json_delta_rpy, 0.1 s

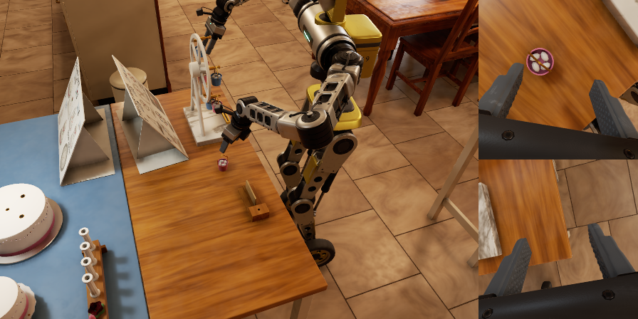R 440 -372 198, 43 9 -90, 19 -98 -1, 62. L 405 178 120, 25 -25 -93, -69 -73 1, 72. Base. Camera 527 1218 1069, -11 -70 -70, -99 14 1

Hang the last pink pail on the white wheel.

{"left": {"position": {"x": 1.5, "y": 7.0, "z": -4.3}}}
